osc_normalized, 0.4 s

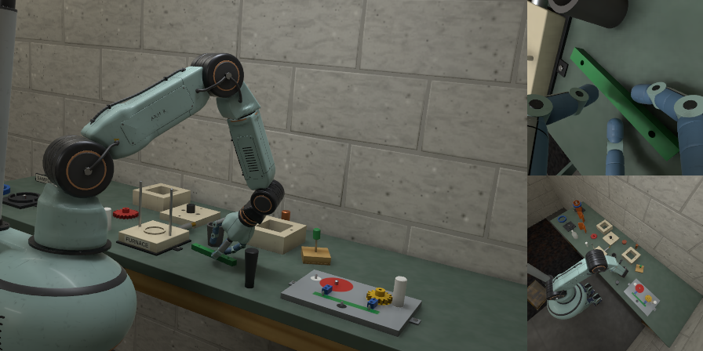R 441 -50 33, 10 64 -76, -13 -75 -65, 38, tips 0 -27 147, 23 13 147, -23 13 147. Base. Camera -798 -892 606, 84 49 -23, 51 -86 7

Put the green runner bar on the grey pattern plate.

[0.009, 0.048, -0.054, 0.000, 0.000, 0.000, 0.47, 0.000, 0.000, 0.000, 0.000, 0.000, 0.000, 0.000, 0.000, 0.000, 0.000, 0.000, 0.000]
